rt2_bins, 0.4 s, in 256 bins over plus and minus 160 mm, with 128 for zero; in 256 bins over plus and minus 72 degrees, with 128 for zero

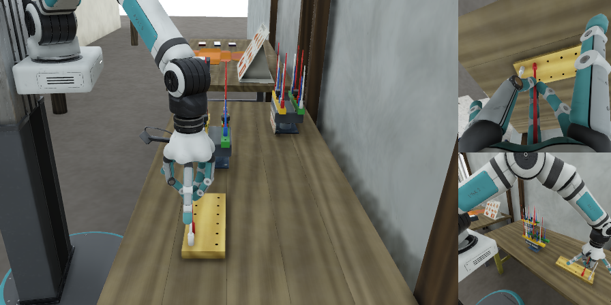R 413 -533 126, 0 0 -100, 98 18 0, 2, tips 0 -8 146, 107 -35 135, 6 7 147, -6 7 147, -109 -36 132. Base. Camera 361 -1269 561, 16 89 -42, 98 -17 2

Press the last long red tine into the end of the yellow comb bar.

0 129 134 168 128 128 124 254 128 128 128 127 128 128 128 128 128 128 128 128 133 129 131 128 128 128
